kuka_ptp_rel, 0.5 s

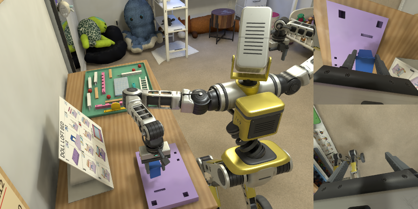R joints -5 115 27 116 -58 97 -145, 320 -338 221, 0 0 -100, 0 -100 0, 110. L joints 106 69 62 120 81 100 -11, -147 480 120, 2 4 -100, 0 100 4, 52. Torso joints 237. Base. Camera -781 567 913, 79 -15 -60, -24 -97 -8

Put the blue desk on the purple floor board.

L: PTP_REL {A1 0.42, A2 -1.04, A3 1.91, A4 1.09, A5 0.65, A6 -2.30, A7 0.12}
L: GRIP(42.1)
